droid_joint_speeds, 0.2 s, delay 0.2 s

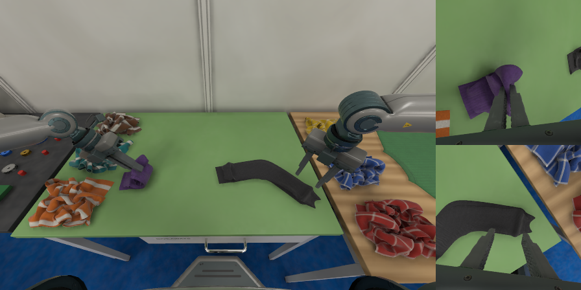R joints 112 63 -115 139 -88 79 -62, 406 -298 908, 0 0 -100, -70 -72 0, 56. L joints 94 75 -108 122 105 -57 41, 467 301 862, 2 -48 -88, 2 -88 48, 8. Torso joints 647. Base. Head 0 48. Camera 133 1 1371, 67 0 -75, 0 -100 0

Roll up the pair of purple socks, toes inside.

[0.00, 0.00, 0.00, 0.00, 0.00, 0.00, 0.00, 0.56, -0.07, 0.09, 0.00, -0.05, 0.09, 0.08, -0.14, 0.97, 0.000, 0.000, 0.000, 0.00, 0.00, 0.00]
